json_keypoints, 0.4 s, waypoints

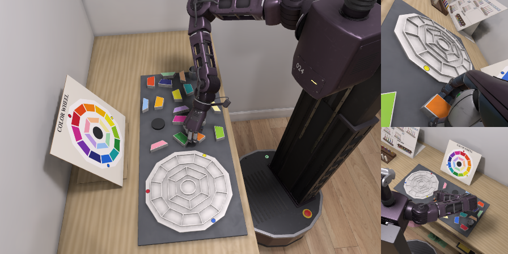R 407 -125 27, 0 0 -100, 82 57 0, 29, tips 13 17 105, 20 59 106, 5 59 106, -8 34 56, -18 33 50. Base. Camera 661 407 893, -23 -54 -81, -91 41 -2
{"arm": {"points": [407.4, -125.5, 146.8, 387.2, -139.3, 26.8, 427.6, -111.4, 26.8], "thumb": [12.5, 17.5, 104.7], "index": [20.0, 59.1, 105.9], "middle": [5.2, 59.2, 105.8], "ring": [-8.4, 33.7, 55.9], "little": [-17.8, 33.1, 50.4]}, "base": [0.0, 0.0, 0.000]}

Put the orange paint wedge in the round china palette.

{"arm": {"points": [407.4, -125.6, 146.5, 394.0, -134.7, 26.5, 420.8, -116.3, 26.5], "thumb": [13.5, 31.9, 101.2], "index": [18.9, 51.6, 103.3], "middle": [5.2, 53.0, 103.1], "ring": [-8.4, 33.7, 52.7], "little": [-17.8, 33.1, 48.4]}, "base": [0.1, 0.1, 0.000]}
